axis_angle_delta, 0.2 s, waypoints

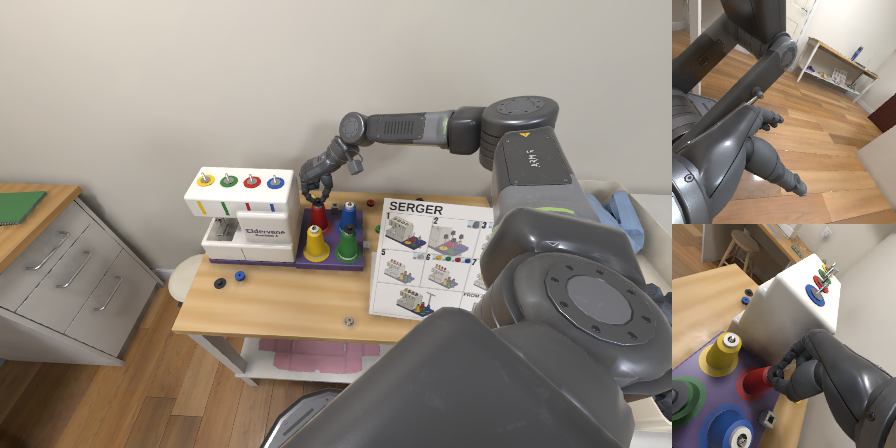R 510 -329 908, 2 1 -100, 54 84 1, 7, tips 16 30 125, 17 58 124, 6 45 62, -10 43 56, -22 42 51. L -84 335 539, -77 44 -47, 51 86 -3, 96, tips 15 12 123, 21 -106 124, 4 -106 125, -13 -107 122, -28 -104 102. Base. Head -37 49. Camera 55 -47 1420, 52 -40 -76, -61 -80 1

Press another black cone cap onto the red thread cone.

right position: -0.2 0.0 -1.6; rotation: -0.12 0.78 0.62 0.8; gripper: 0.0; thumb: 0.1 1.9 -0.6; index: 0.2 -1.4 -0.5; middle: 0.0 0.0 0.0; ring: 0.0 0.0 0.0; little: 0.1 -0.1 0.0
left position: 0.1 0.0 0.0; rotation: 0.33 0.94 -0.04 0.1
base: 0.0 0.0 0.0
